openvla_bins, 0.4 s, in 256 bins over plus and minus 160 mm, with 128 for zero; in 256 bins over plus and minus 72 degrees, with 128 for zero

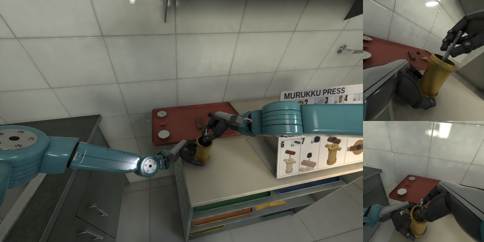R 84 52 452, -56 65 51, -5 -64 77, 3, tips 16 34 124, 16 59 126, 6 45 63. L 78 137 527, 90 37 21, -9 65 -76, 37, tips 14 -10 124, 14 -77 125, 6 -45 62. Base. Head -10 40. Camera 457, 0 -77 -64

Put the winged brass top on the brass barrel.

128 128 128 128 128 128 38 127 122 128 127 133 128 128 128 134 128 128 128 128 128 128 58 128 128 128 128 128 128 128 128 128 128 128 128 128 128
